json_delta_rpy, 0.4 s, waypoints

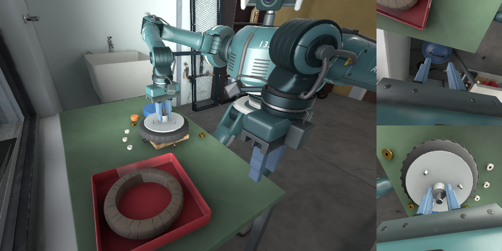R 448 -100 85, -1 0 -100, 100 -4 -1, 26. L 508 319 173, -1 1 -100, -99 10 1, 36. Base. Camera 781 415 412, -57 -64 -52, -76 65 3

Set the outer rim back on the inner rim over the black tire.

{"right": {"position": {"x": -0.1, "y": 0.3, "z": -8.7}, "grip": 0.18}, "left": {"position": {"x": -0.1, "y": 0.0, "z": 0.1}}, "base": {"forward": 0.1, "left": 0.1, "turn_left": 0.0}}
